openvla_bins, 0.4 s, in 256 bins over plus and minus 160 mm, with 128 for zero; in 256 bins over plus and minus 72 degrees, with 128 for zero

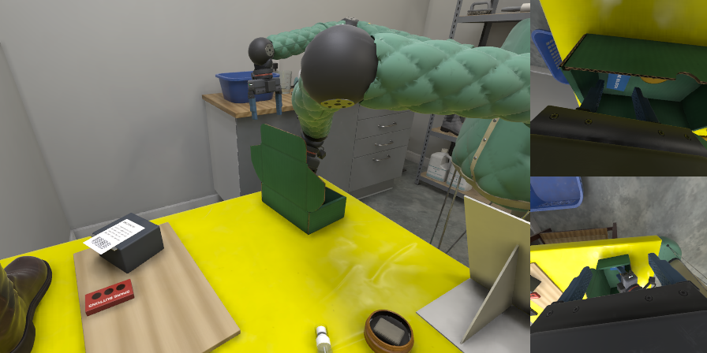R 8 -227 1049, 10 94 33, 80 -27 53, 100. L 92 36 985, -35 91 23, 45 38 -81, 50. Base. Camera 1267, -1 -90 -44

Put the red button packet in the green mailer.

128 128 127 128 128 128 231 156 90 58 129 128 127 116 128 128 128
